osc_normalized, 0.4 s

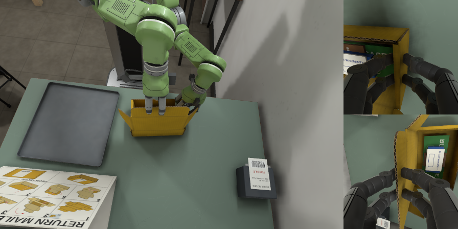R 563 213 262, 27 3 -96, -95 -12 -27, 0, tips 18 -7 146, 18 6 146, -18 7 145, -18 -7 146. L 460 326 65, 16 -22 -96, -10 97 -24, 4, tips 18 8 146, 18 -12 146, -18 -12 146, -18 8 146. Base. Camera 825 229 808, -41 6 -91, -7 99 10

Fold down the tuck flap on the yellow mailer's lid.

[0.003, -0.003, 0.008, 0.000, 0.000, 0.000, 1.00, 0.000, 0.000, 0.000, 0.000, -0.001, 0.006, 0.000, 0.000, 0.000, 0.000, 0.001, 0.007, 0.000, 0.000, 0.000, 0.000, 0.000, 0.000, 1.00, 0.000, 0.000, 0.000, 0.000, -0.007, 0.005, 0.000, 0.000, 0.000, 0.000, 0.006, 0.004, 0.000, 0.000, 0.000]
